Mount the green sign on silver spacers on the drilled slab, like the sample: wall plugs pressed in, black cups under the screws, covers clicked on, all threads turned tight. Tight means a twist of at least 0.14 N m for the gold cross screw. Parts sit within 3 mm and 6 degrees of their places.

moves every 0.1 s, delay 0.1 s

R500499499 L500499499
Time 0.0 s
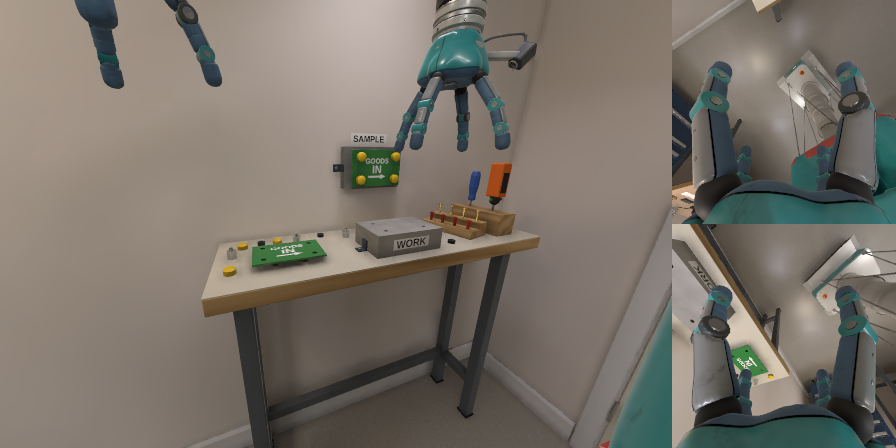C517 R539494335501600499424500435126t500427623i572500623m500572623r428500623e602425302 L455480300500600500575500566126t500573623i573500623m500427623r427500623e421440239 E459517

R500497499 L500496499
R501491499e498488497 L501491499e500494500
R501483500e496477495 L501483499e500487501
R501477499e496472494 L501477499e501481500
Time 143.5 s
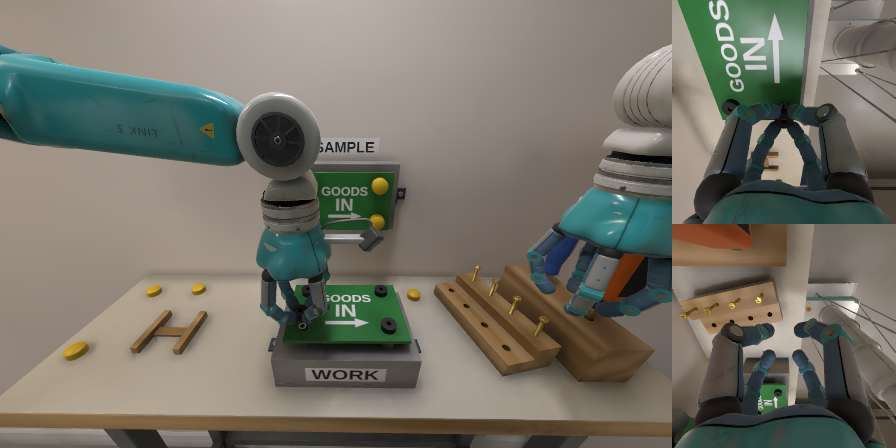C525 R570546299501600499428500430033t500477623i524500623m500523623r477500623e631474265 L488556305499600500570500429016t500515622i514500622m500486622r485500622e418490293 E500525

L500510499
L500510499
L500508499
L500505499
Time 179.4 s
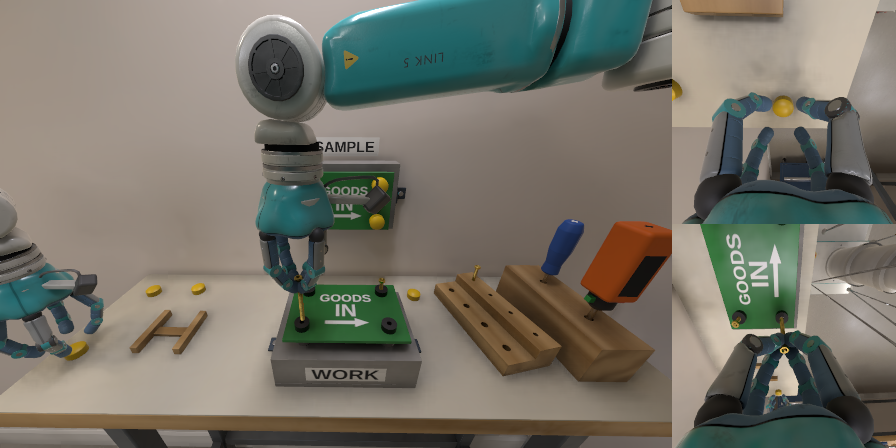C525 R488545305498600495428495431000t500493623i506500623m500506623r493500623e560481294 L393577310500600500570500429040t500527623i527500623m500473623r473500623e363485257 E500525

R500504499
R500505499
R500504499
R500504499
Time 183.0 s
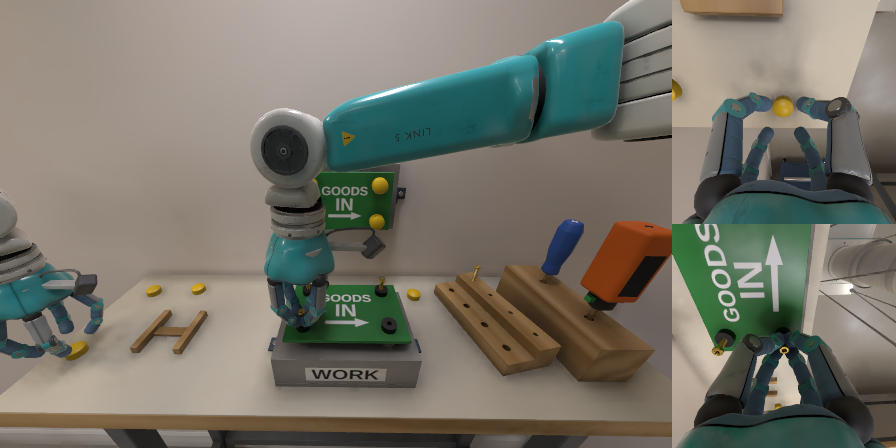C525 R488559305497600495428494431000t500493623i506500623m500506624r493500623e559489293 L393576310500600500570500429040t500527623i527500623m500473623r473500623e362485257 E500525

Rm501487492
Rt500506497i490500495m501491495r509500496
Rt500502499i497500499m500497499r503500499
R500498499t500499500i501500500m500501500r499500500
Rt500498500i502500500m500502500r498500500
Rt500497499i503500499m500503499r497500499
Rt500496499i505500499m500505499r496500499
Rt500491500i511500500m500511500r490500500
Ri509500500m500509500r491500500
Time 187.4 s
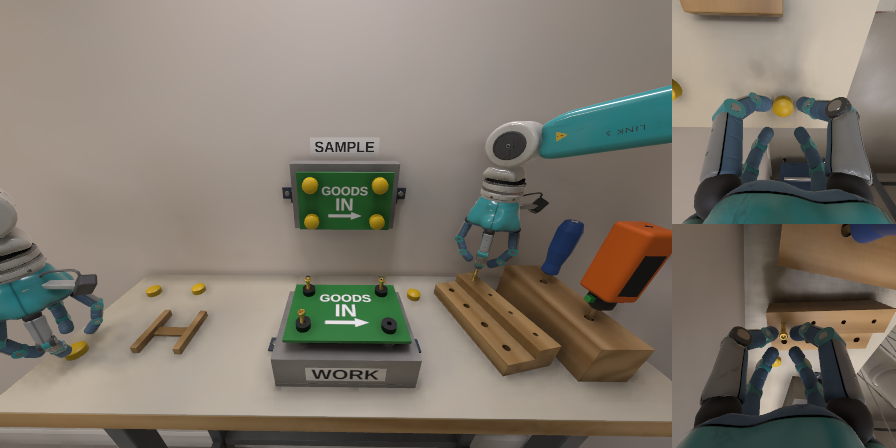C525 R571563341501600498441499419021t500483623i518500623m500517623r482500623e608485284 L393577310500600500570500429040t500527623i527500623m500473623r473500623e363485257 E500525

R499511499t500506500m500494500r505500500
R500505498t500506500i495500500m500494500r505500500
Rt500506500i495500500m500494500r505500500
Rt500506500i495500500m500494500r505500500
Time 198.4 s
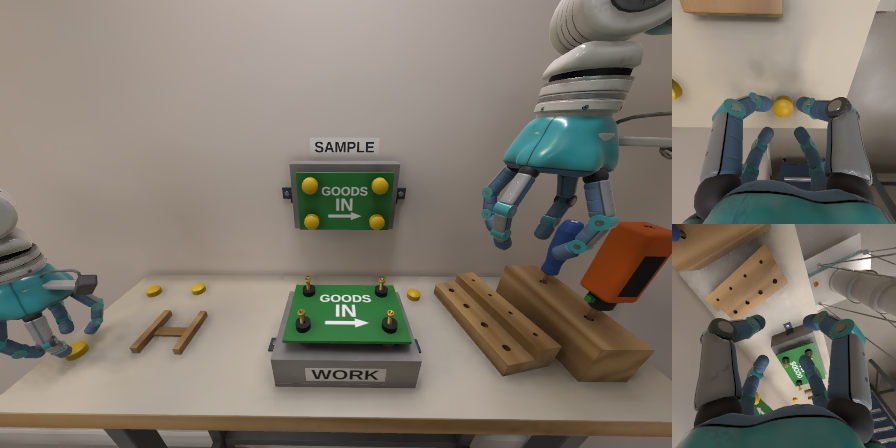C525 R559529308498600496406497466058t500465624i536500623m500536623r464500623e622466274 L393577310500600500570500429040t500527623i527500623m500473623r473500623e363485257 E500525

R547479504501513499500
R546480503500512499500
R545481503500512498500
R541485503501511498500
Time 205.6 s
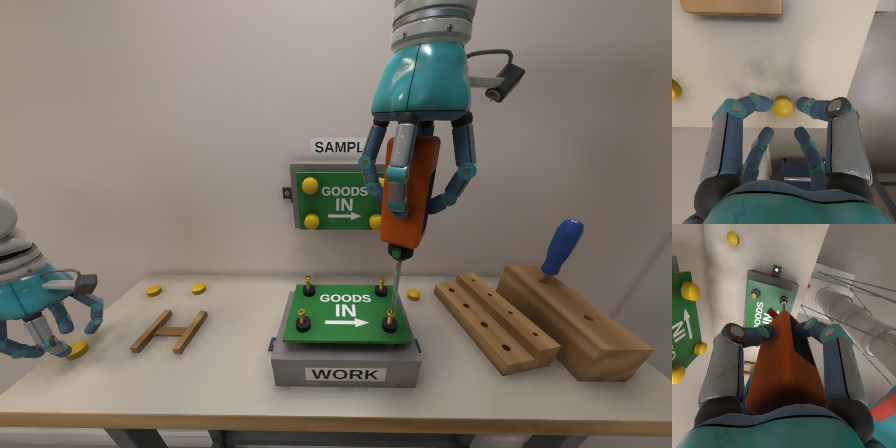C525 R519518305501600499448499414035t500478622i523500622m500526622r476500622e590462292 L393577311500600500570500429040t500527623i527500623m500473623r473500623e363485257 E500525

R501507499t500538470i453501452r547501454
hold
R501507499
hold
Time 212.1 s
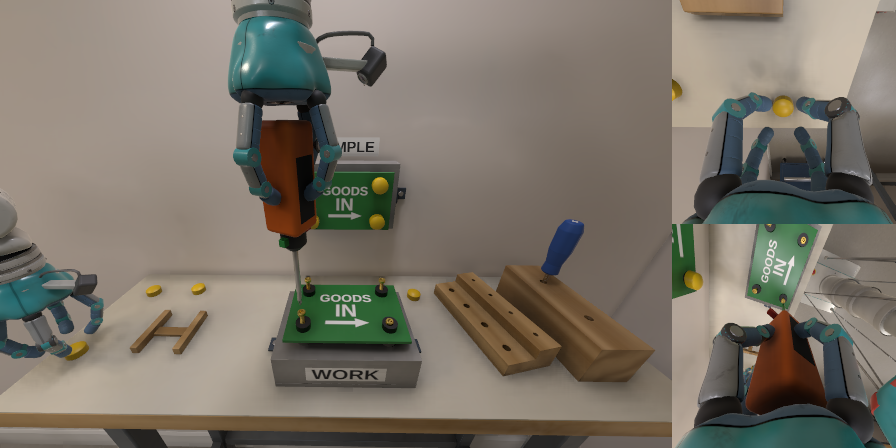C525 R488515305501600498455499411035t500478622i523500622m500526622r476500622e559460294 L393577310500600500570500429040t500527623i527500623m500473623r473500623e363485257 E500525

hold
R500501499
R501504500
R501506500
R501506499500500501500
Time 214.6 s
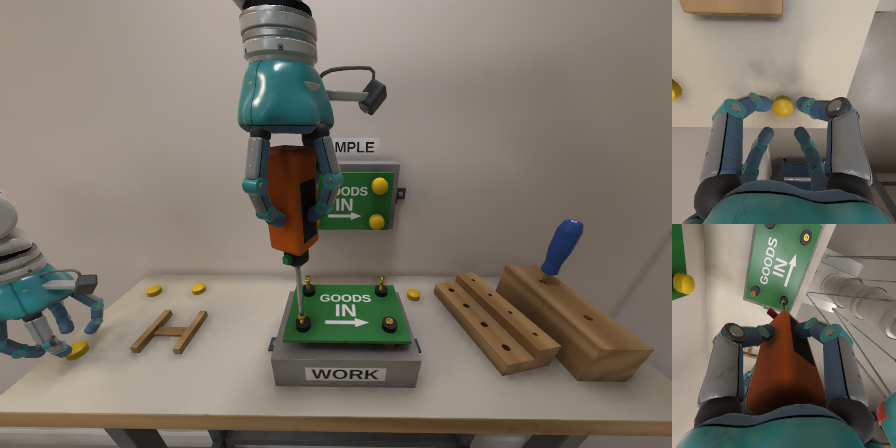C525 R489521306500600498455499411035t500478622i523500622m500526622r476500622e560464295 L393577311500600500570500429040t500527623i527500623m500473623r473500623e363485257 E500525

R501507499
R501507499
R501507499
R501508499
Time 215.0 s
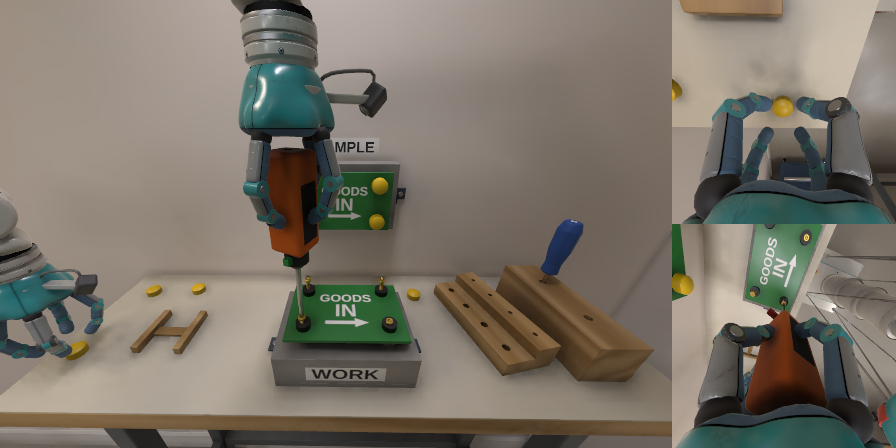C525 R489521306500600498455499411035t500478622i523500622m500526622r476500622e560464295 L393577311500600500570500429040t500527623i527500623m500473623r473500623e363485257 E500525

hold
R501508499
hold
R500508499
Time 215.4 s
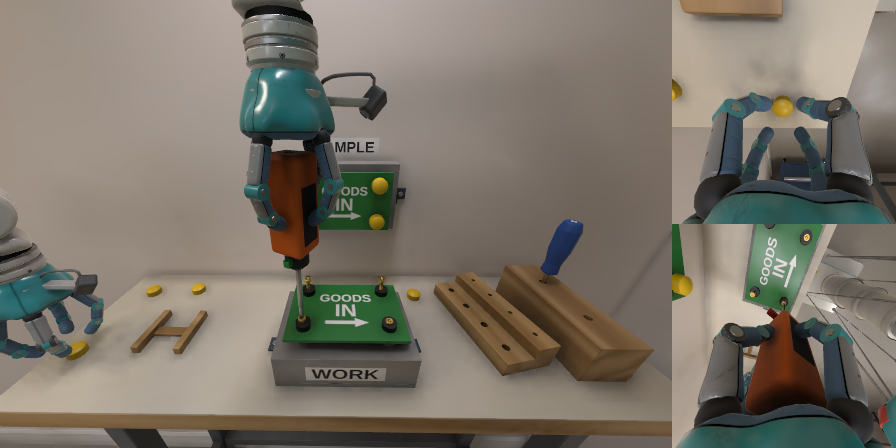C525 R489522306500600498455499411035t500478622i523500622m500526622r476500622e560464295 L393577311500600500570500429040t500527623i527500623m500473623r473500623e363485257 E500525

hold
R501508499
hold
hold
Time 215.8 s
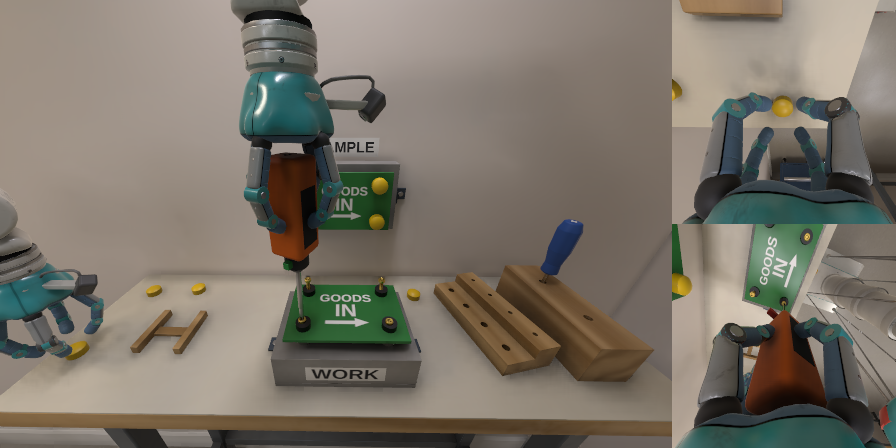C525 R489523306500600498455499411035t500478622i523500622m500526622r476500622e560465295 L393577311500600500570500429040t500527623i527500623m500473623r473500623e363485257 E500525

hold
hold
hold
hold
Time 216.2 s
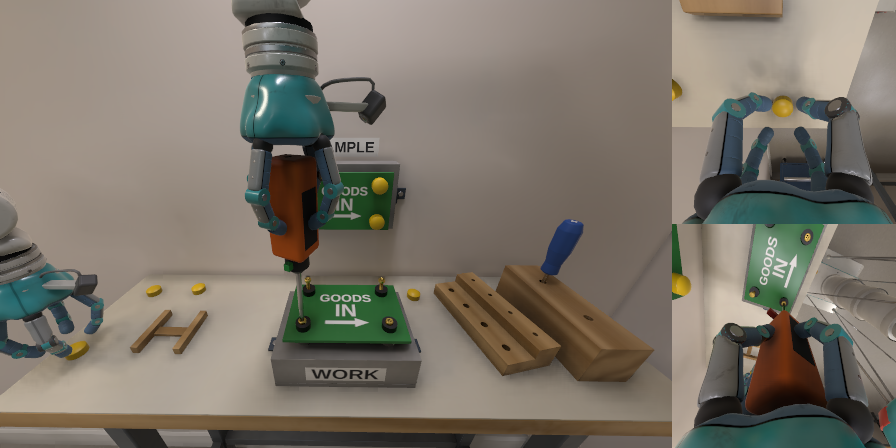C525 R489523306500600498456499410035t500478622i523500622m500526622r476500622e560465295 L393577311500600500570500429040t500527623i527500623m500473623r473500623e363485257 E500525

R501502499500499499500
R501500499500497499500
R501499499500496500500
R501498499500497500500
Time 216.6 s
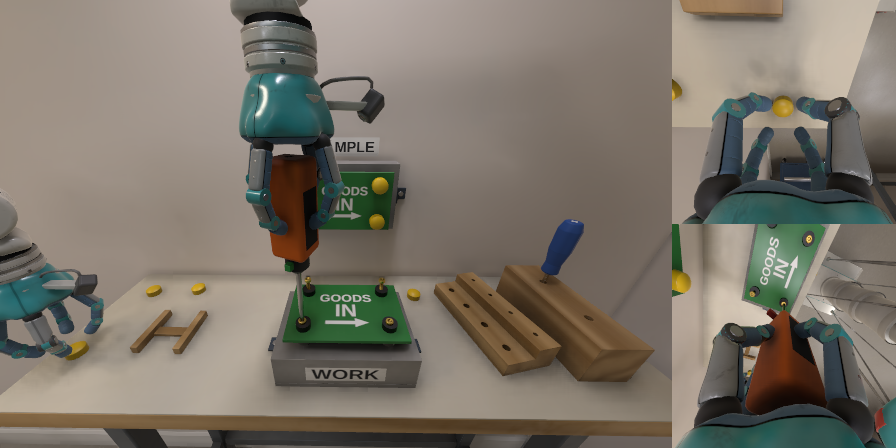C525 R489523305501600498458499409035t500478622i523500622m500526622r476500622e560465295 L393577311500600500570500429040t500527623i527500623m500473623r473500623e363485257 E500525

R501496499500499500500
R500493499
R500488500
R500481501
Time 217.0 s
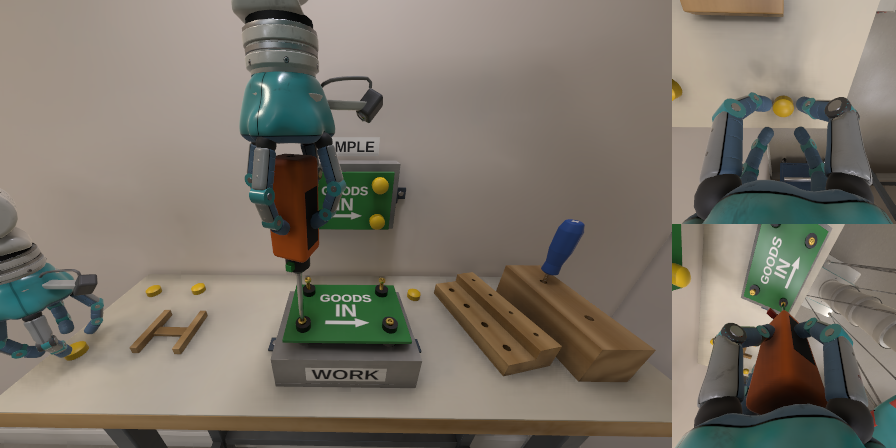C525 R489523305501600498463498407035t500478622i523500622m500526622r476500622e560465295 L393577310500600500570500429040t500527623i527500623m500473623r473500623e363485257 E500525

R499475507
R500481513
R499482524
R500484531
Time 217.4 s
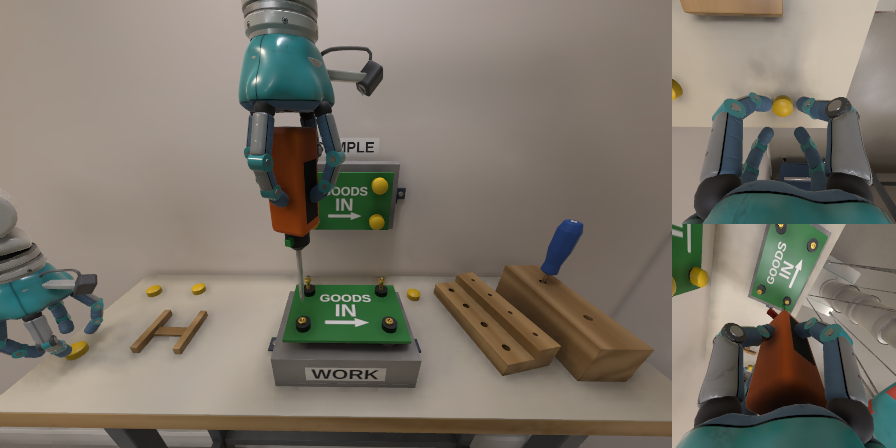C525 R489516309501600498462499407035t500478622i524500622m500526622r476500622e559461295 L393576311500600500570500429040t500527623i527500623m500473623r473500623e363485257 E500525

R500489528
R500495519
R500502510
R500507504
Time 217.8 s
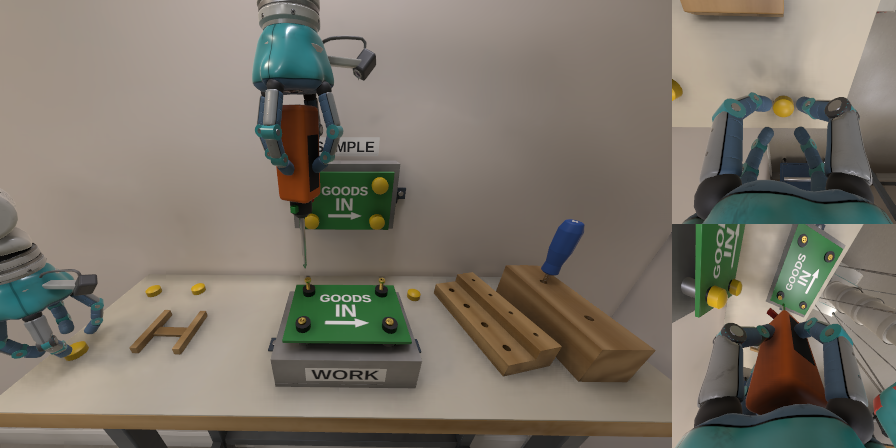C525 R489512320501600498462498407035t500478622i524500622m500526622r476500622e555459293 L393577310500600500570500429040t500527623i527500623m500473623r473500623e363485257 E500525

R500507501
R500503499
R500500499
hold
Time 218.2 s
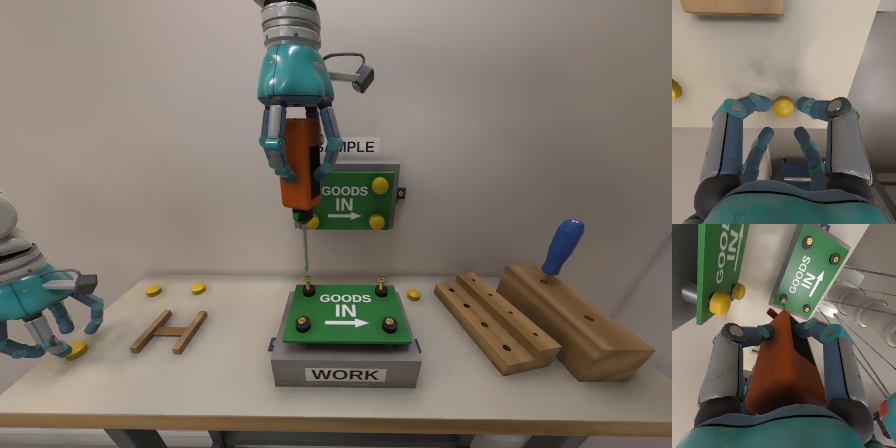C525 R489515322501600498462498407035t500478622i524500622m500526622r476500622e555461294 L393577310500600500570500429040t500527623i527500623m500473623r473500623e363485257 E500525

hold
hold
hold
R501501498
R501504499
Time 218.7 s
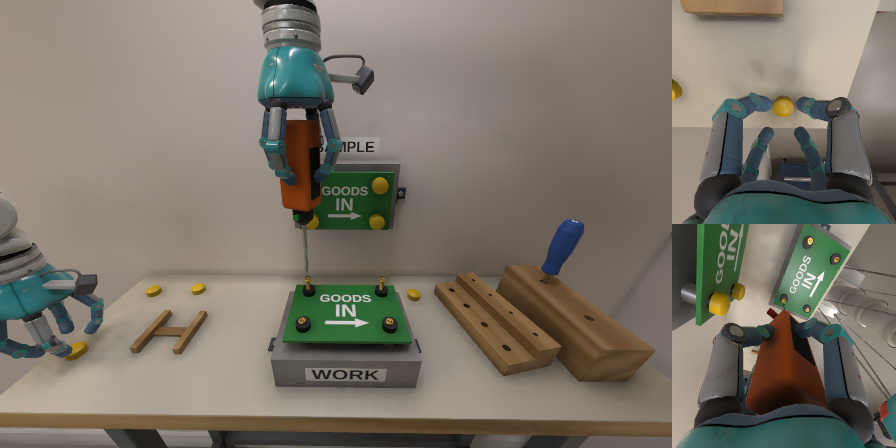C525 R489515322501600498462499407035t500478622i524500622m500526622r476500622e555461294 L393577310500600500570500429040t500527623i527500623m500473623r473500623e363485257 E500525

R501506500
R501506499
R501505498
R500503499
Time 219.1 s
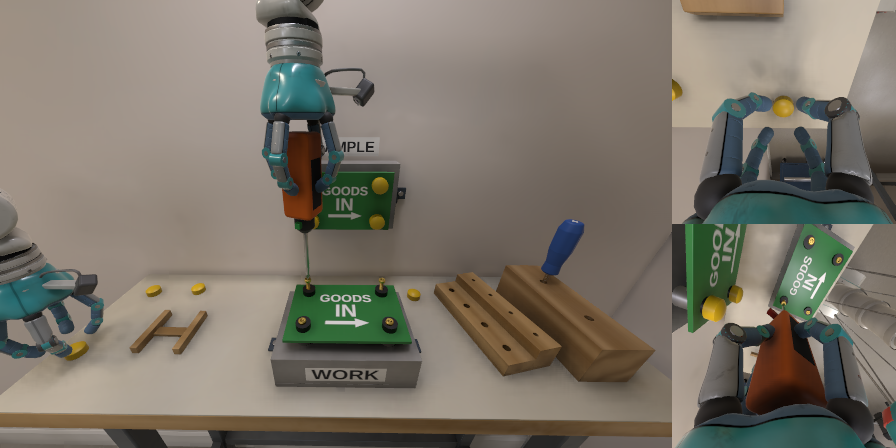C525 R489519322501600498462498407035t500478622i524500622m500526622r476500622e555463294 L393577310500600500570500429040t500527623i527500623m500473623r473500623e363485257 E500525

R500502499
R500503499
R500504499
hold
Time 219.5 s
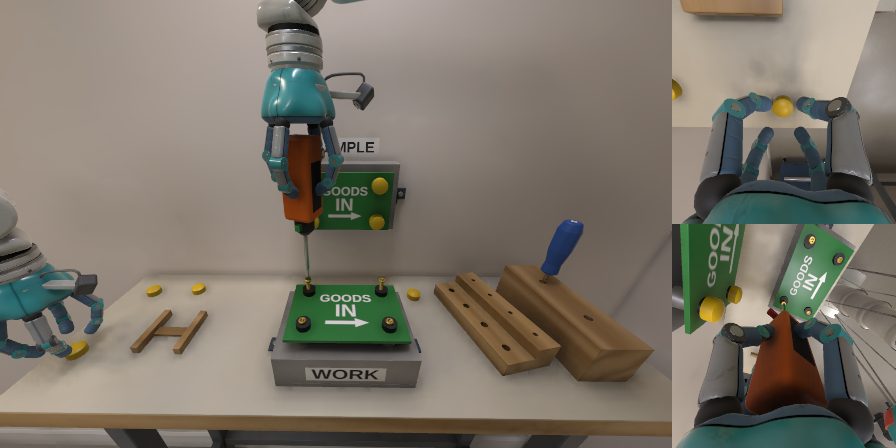C525 R489519322500600498462499407035t500478622i524500622m500526622r476500622e555464294 L393577311500600500570500429040t500527623i527500623m500473623r473500623e363485257 E500525

R501505499
hold
R501506500
R500506500
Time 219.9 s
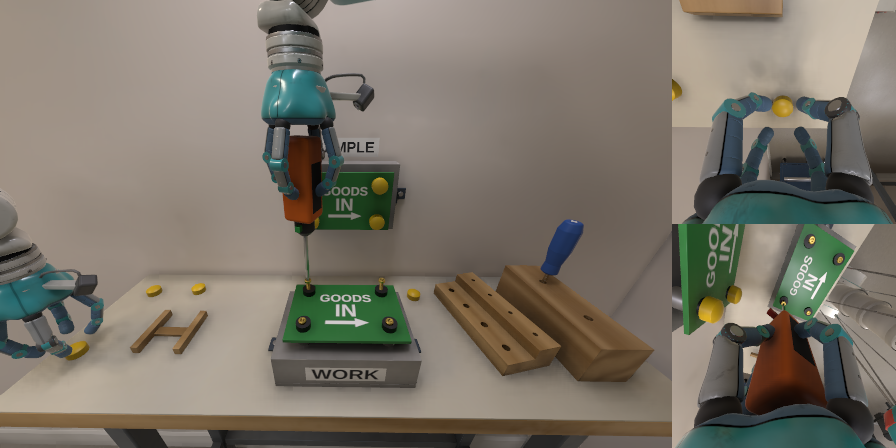C525 R489520322500600498462499407035t500478622i524500622m500526622r476500622e555464294 L393577311500600500570500429040t500527623i527500623m500473623r473500623e363485257 E500525

R500506499
R500506499
R501506499
R501507499
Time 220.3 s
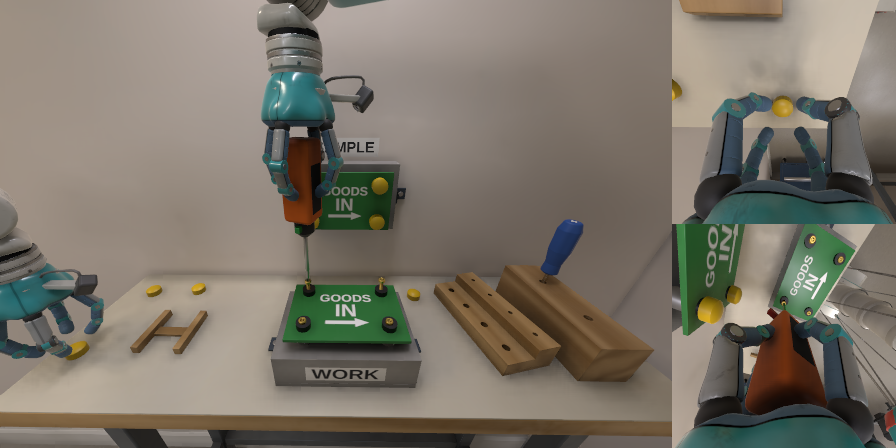C525 R489520323500600498462499407035t500478622i524500622m500526622r476500622e555464294 L393577311500600500570500429040t500527623i527500623m500473623r473500623e363485257 E500525

hold
R501507499
hold
R500507500
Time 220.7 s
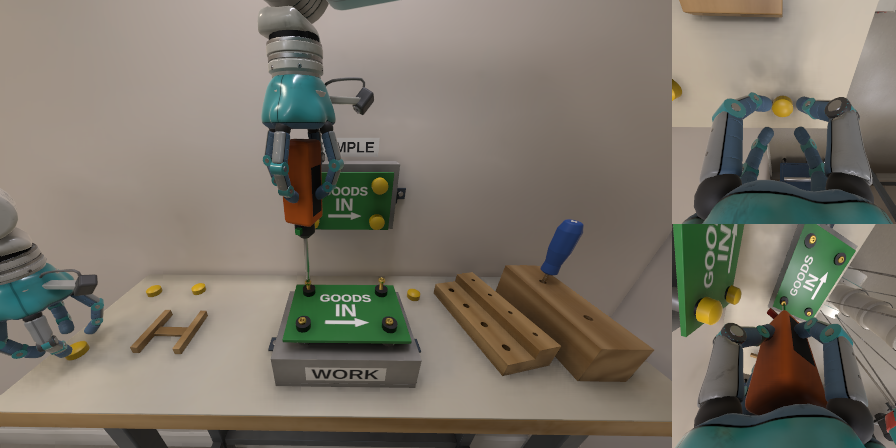C525 R489521322500600498462499407035t500478622i524500622m500526622r476500622e555464294 L393577311500600500570500429040t500527623i527500623m500473623r473500623e363485257 E500525

R500507500
R501507499
R501507499
R501507499
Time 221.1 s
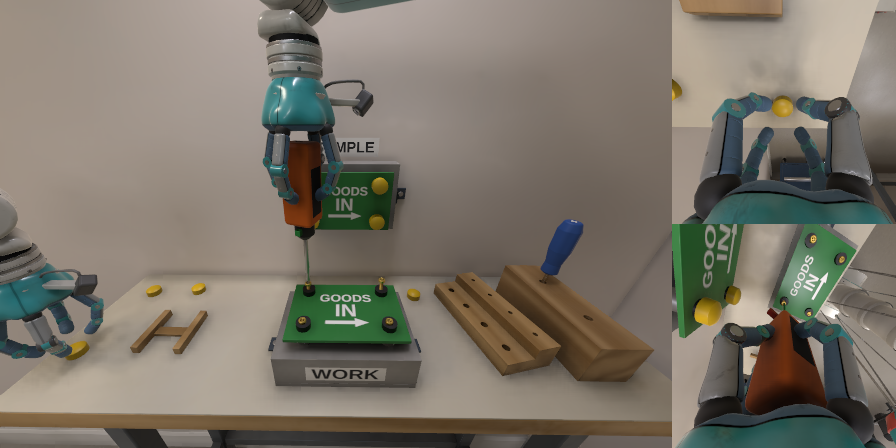C525 R489521323500600498462499407035t500478622i524500622m500526622r476500622e555465294 L393577311500600500570500429040t500527623i527500623m500473623r473500623e363485257 E500525

R501507499
R501508499
hold
R501508499
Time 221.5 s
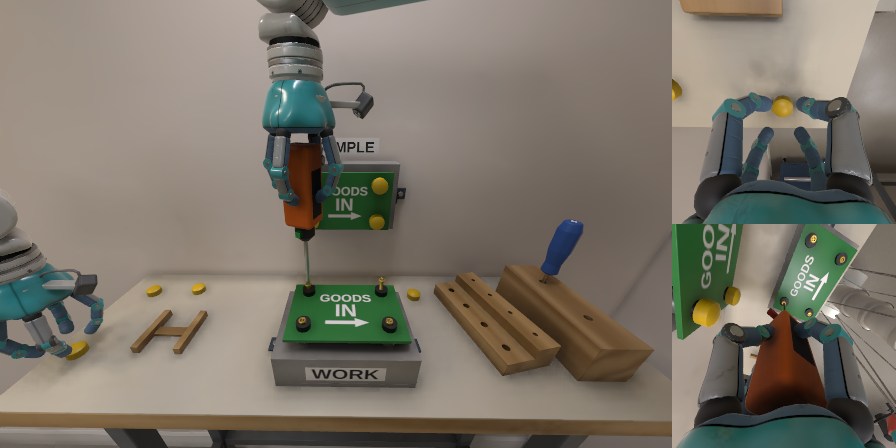C525 R489522323500600499462499407035t500478622i524500622m500526622r476500622e555465294 L393577311500600500570500429040t500527623i527500623m500473623r473500623e363485257 E500525

hold
R500508499
hold
R501508499
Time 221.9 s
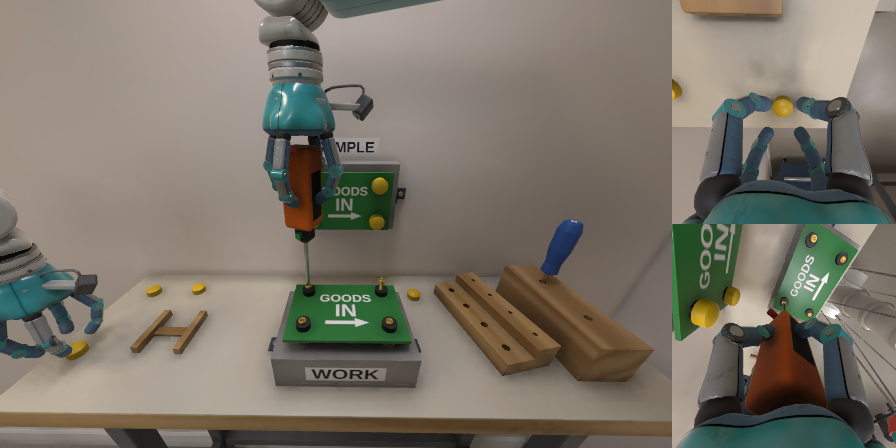C525 R489523322500600499462499407035t500478622i524500622m500526622r476500622e555465294 L393577311500600500570500429040t500527623i527500623m500473623r473500623e362485257 E500525

hold
hold
Rt500538469i453500454
hold
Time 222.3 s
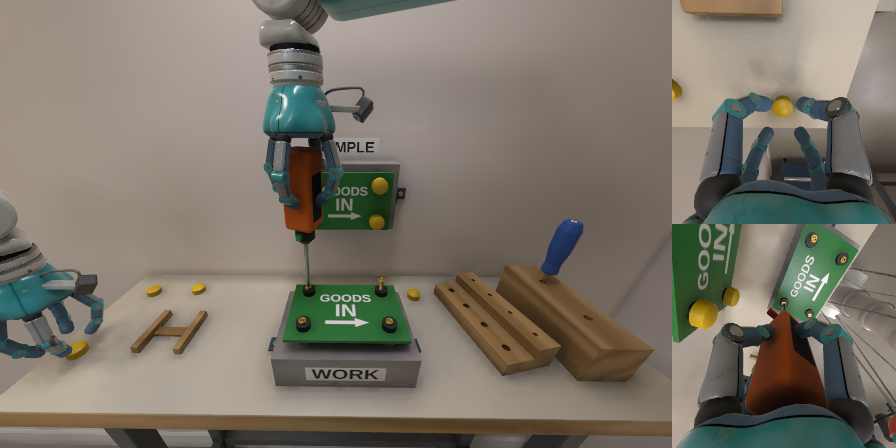C525 R489523322500600499462499407035t500478622i524500622m500526622r476500622e555466294 L393577311500600500570500429040t500527623i527500623m500473623r473500623e363485257 E500525

hold
hold
hold
R500502500500499499500
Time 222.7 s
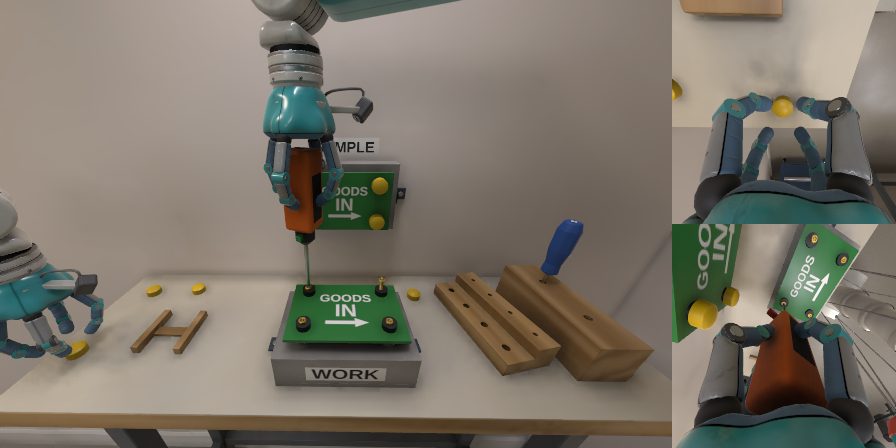C525 R489523322500600498463499407035t500478622i524500622m500526622r476500622e555466294 L393577311500600500570500429040t500527623i527500623m500473623r473500623e363485257 E500525

R500500499500497499500
R501499499500496500500
R501498499500496500500
R501496499
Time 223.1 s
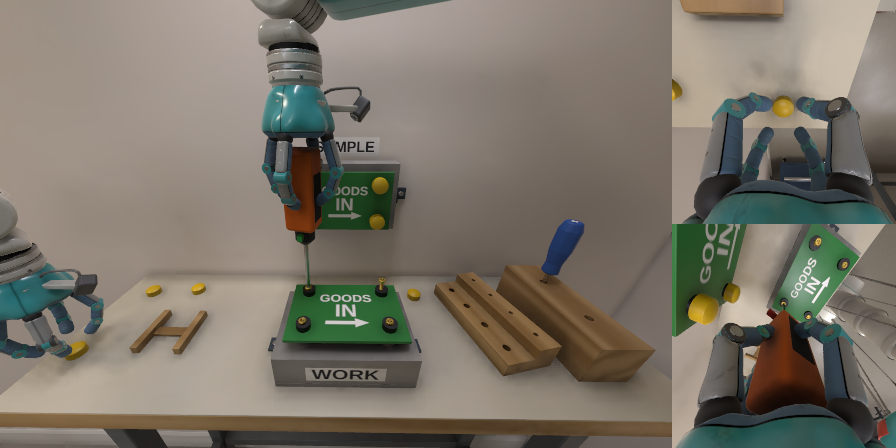C525 R489523322501600498470499405035t500478622i524500622m500526622r476500622e555466294 L393577310500600500570500429040t500527623i527500623m500473623r473500623e363485257 E500525

R501494499
R501488499
R502481499
R506475499
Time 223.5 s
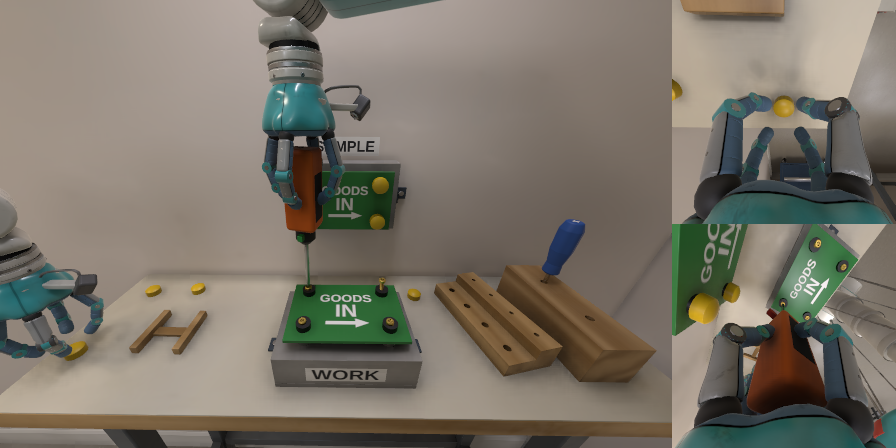C525 R489523322501600498471498404035t500478622i524500622m500526622r476500622e556465294 L393577310500600500570500429040t500527623i527500623m500473623r473500623e363485256 E500525

R511468499
R520475496
R527485498
R537487500
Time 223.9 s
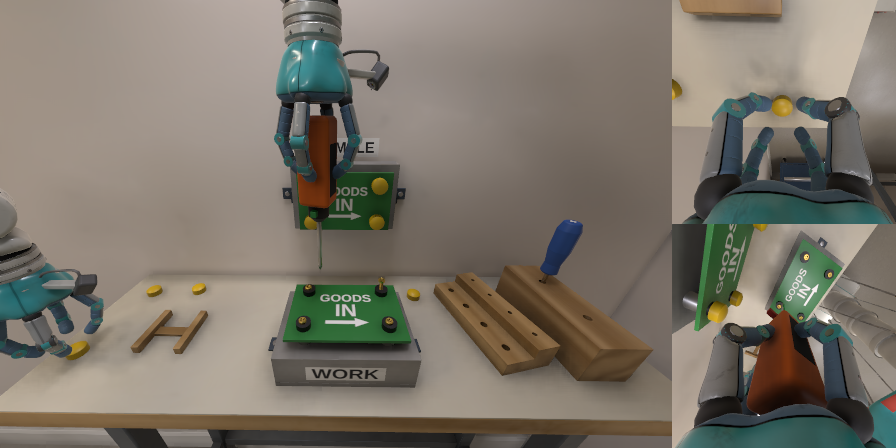C525 R496513322501600499470499405035t500478622i524500622m500526622r476500622e561460295 L393576311500600500570500429040t500527623i527500623m500473623r473500623e363485257 E500525

R543487499
R540490497
R532495497
R522502498
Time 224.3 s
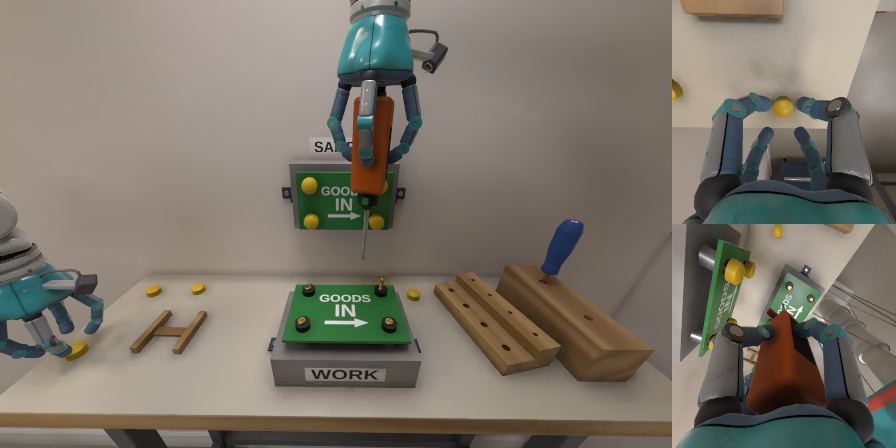C525 R513509322501600499470499405035t500478622i524500622m500526622r476500622e577458294 L393576311500600500570500429040t500527623i527500623m500473623r473500623e362485257 E500525

R515506499
R509508499
R504509499
R500507499
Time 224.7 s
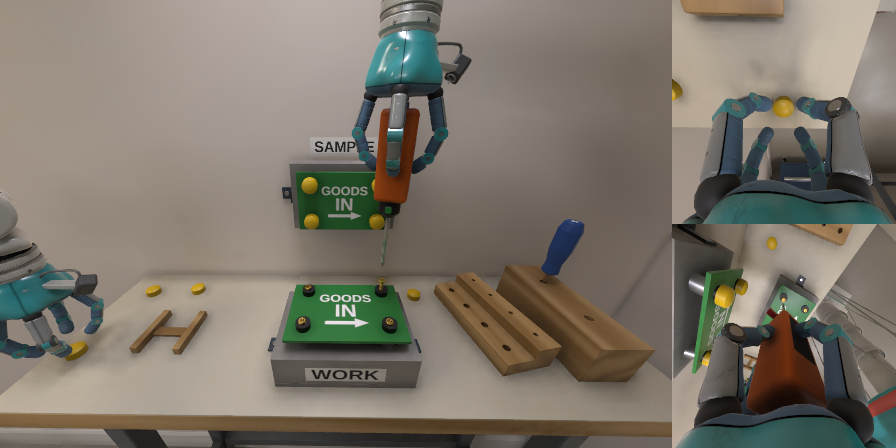C525 R519513322501600499470499405035t500478622i524500622m500526622r476500622e585459293 L393577310500600500570500429040t500527623i527500623m500473623r473500623e362485257 E500525

R499504499
hold
hold
hold
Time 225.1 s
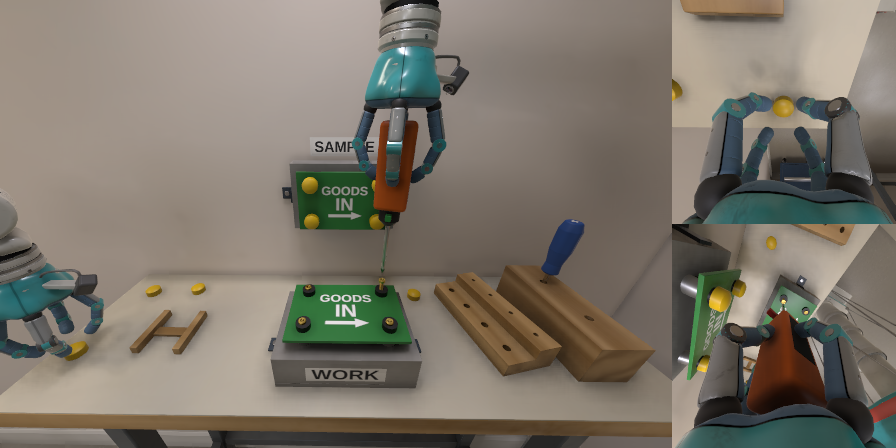C525 R519515322501600499470499405035t500478622i524500622m500526622r476500622e585461293 L393577310500600500570500429040t500527623i527500623m500473623r473500623e363485257 E500525

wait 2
R500501499
R500504499499500500500
R500506499
R500506499
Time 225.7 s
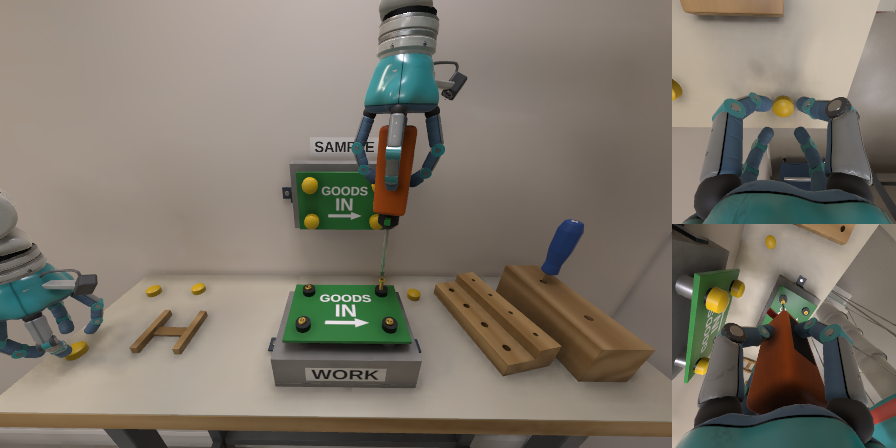C525 R519517322501600498470498405035t500478622i524500622m500526622r476500622e585462293 L393577310500600500570500429040t500527623i527500623m500473623r473500623e363485257 E500525

R500504499
R500503499
R500503499
R501504499
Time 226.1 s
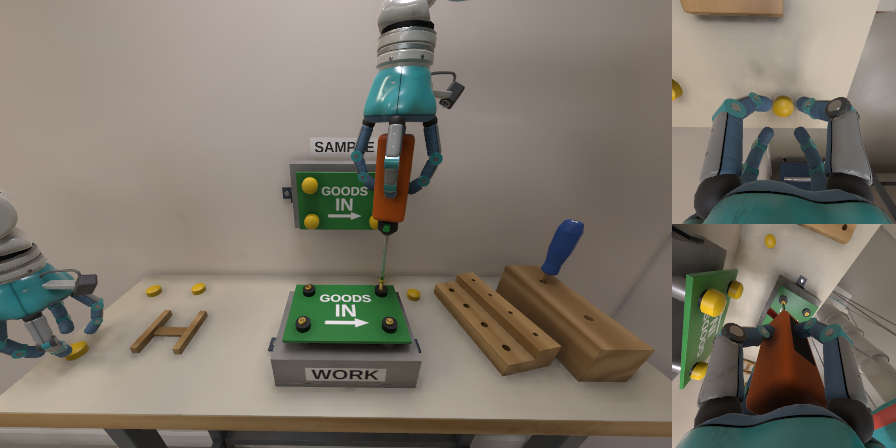C525 R519519322501600498470498405035t500478622i524500622m500526622r476500622e584463294 L393577311500600500570500429040t500527623i527500623m500473623r473500623e363485257 E500525

R501505499
R501506499
hold
R501506499
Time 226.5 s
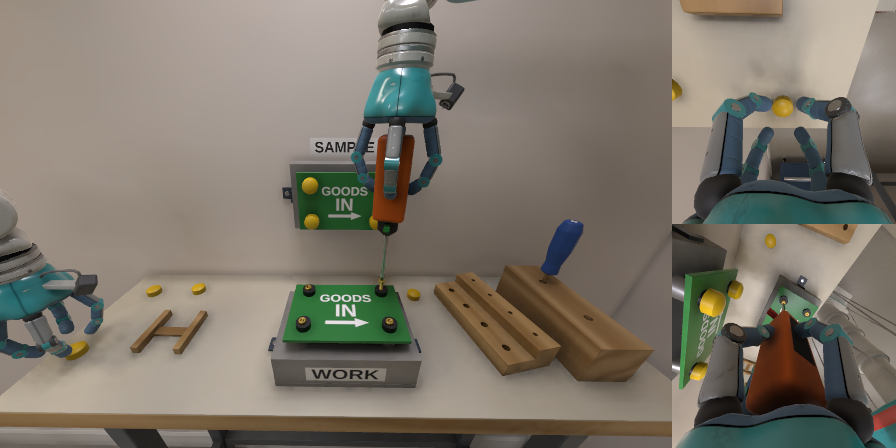C525 R519519322501600498470498405035t500478622i524500622m500526622r476500622e585463294 L393577311500600500570500429040t500527623i527500623m500473623r473500623e363485257 E500525

R501507499
hold
R501507499
R501507499
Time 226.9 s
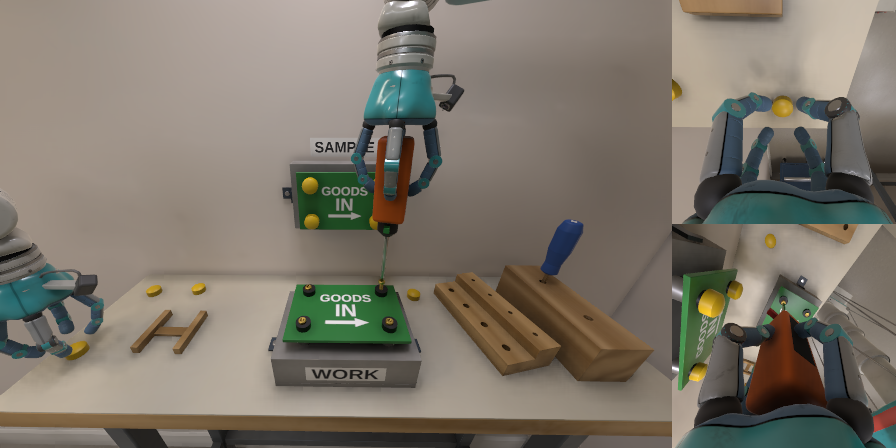C525 R519520322501600498470498405035t500478622i524500622m500526622r476500622e585464294 L393577311500600500570500429040t500527623i527500623m500473623r473500623e363485257 E500525

R501507499
R501507499
R501508499
hold
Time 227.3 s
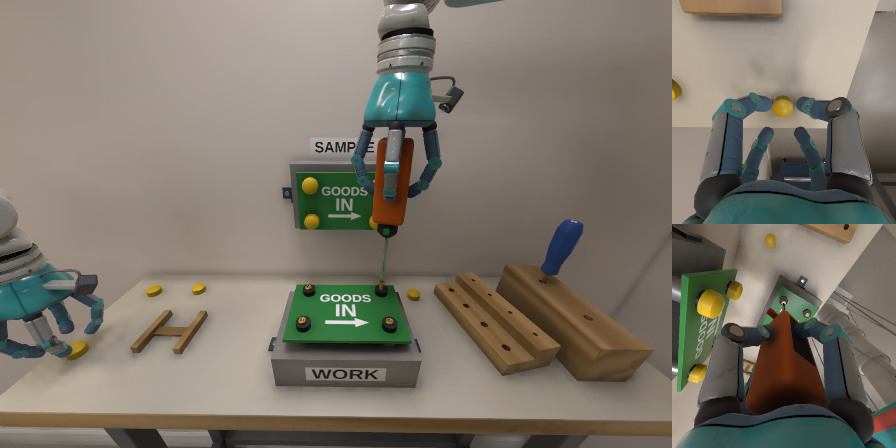C525 R519520322501600498470498405035t500478622i524500622m500526622r476500622e585464294 L393577311500600500570500429040t500527623i527500623m500473623r473500623e363485257 E500525

R501508499
hold
R501508499
R501508499
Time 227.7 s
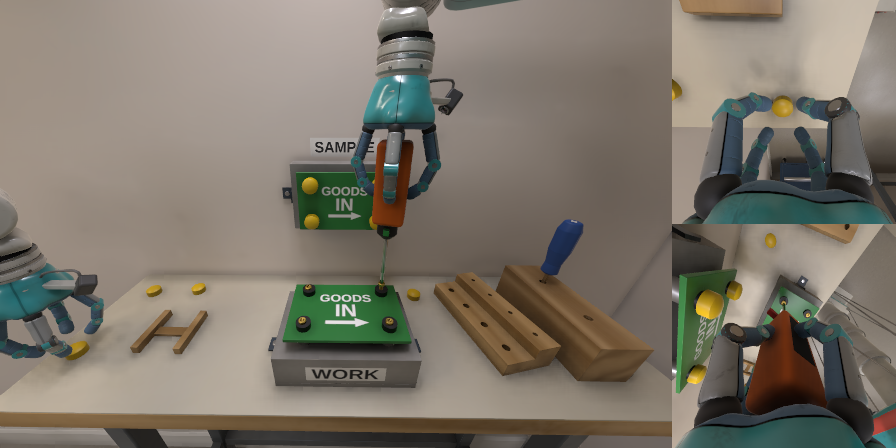C525 R519521322501600498470499405035t500478622i524500622m500526622r476500622e585464294 L393577311500600500570500429040t500527623i527500623m500473623r473500623e363485257 E500525

R501508499
R501508499
R501508499
R501508498
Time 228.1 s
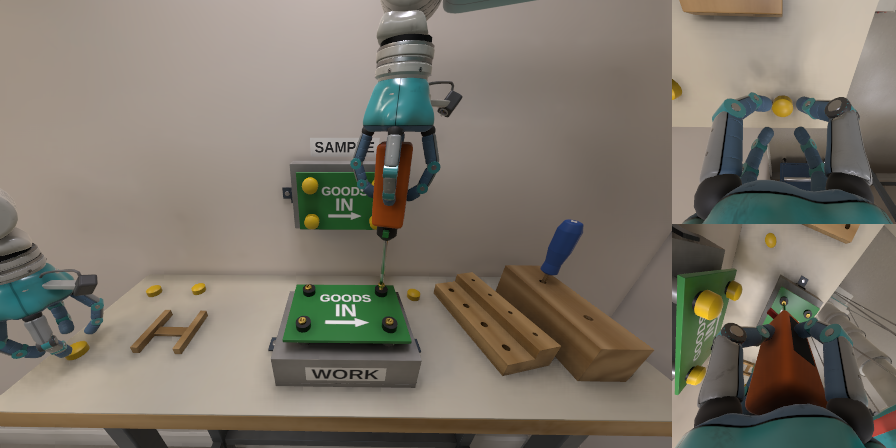C525 R519522322501600498470499405035t500478622i524500622m500526622r476500622e585464294 L393577311500600500570500429040t500527623i527500623m500473623r473500623e363485257 E500525

R501508498
R501508499
R502508499
R502508499
